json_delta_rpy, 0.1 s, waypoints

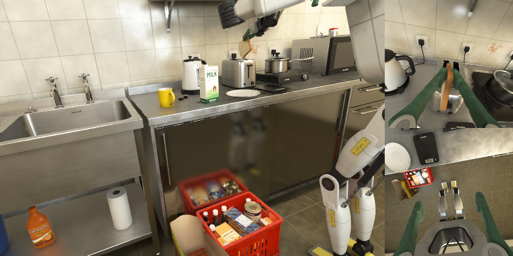R 356 -43 1355, -1 0 -100, 0 -100 0, 124. L 688 190 1225, 93 -6 -36, -6 -100 1, 9. Camera -542 1084 1207, 87 -35 -35, -39 -92 -7

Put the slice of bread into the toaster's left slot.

{"right": {"position": {"x": -0.1, "y": 0.0, "z": 0.0}, "rotation": {"roll": 0.0, "pitch": -0.7, "yaw": 0.0}}, "left": {"position": {"x": 25.8, "y": -0.5, "z": 2.0}, "rotation": {"roll": 0.0, "pitch": 0.8, "yaw": 0.4}, "grip": 0.08}}
